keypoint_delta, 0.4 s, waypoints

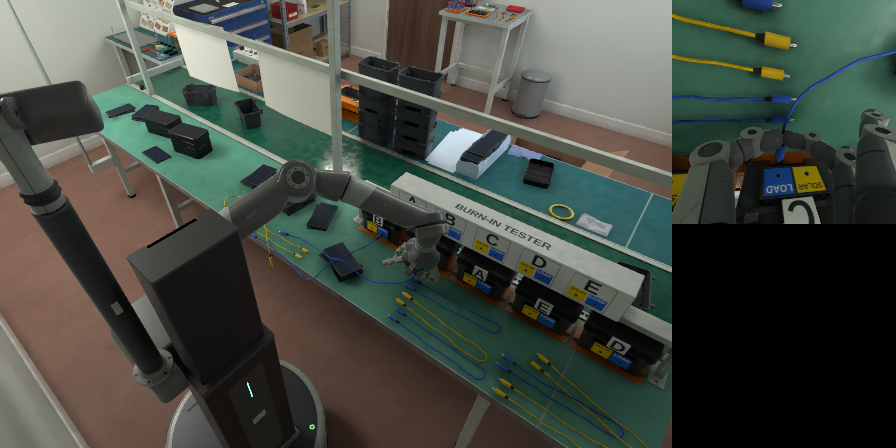R 241 1071 916, -2 98 20, -78 -14 61, 0, tips 0 -13 159, 30 107 171, 0 7 161, -30 95 176. Base. Camera 1868, -2 68 74, 100 3 0

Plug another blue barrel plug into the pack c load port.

R515492520503502493496501498t500506497i500501500m500491495r500500500 B500500500
